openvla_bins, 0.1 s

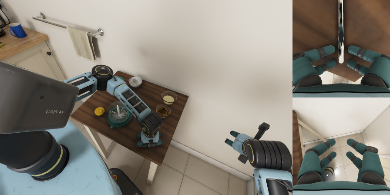R 370 182 534, 34 19 92, 78 49 -39, 25, tips 19 -21 131, 19 21 131, -19 21 131, -19 -21 131. L 14 237 707, -3 62 78, 99 -6 9, 24, tips 19 21 109, 19 -20 109, -19 -20 108, -19 20 108. Base. Camera 679, 3 -66 -75

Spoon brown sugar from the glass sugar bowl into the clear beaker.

128 128 128 128 128 128 58 128 128 128 128 128 128 128 128 128 128 128 128 128 127 127 128 128 128 33 128 128 128 128 128 128 128 128 127 128 128 128 128 128 128
